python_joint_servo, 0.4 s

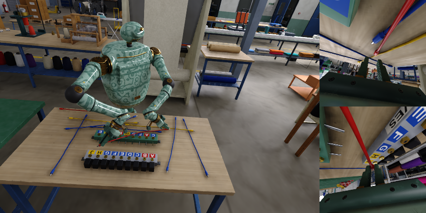R joints 89 55 -125 115 98 -125 30, 346 -422 85, -4 -71 -70, 100 -7 1, 11. L joints 71 -11 -108 62 101 -136 18, 455 38 45, 28 65 -70, -92 39 -1, 24. Torso joints 404. Base. Camera 1058 -724 870, -56 61 -56, 69 71 9
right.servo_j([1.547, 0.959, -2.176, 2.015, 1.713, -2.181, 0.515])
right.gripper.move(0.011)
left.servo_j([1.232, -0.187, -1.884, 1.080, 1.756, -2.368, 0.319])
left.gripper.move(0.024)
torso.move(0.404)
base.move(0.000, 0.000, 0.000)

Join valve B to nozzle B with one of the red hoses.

right.gripper.move(0.000)
left.servo_j([1.171, -0.215, -1.889, 0.978, 1.666, -2.294, 0.254])
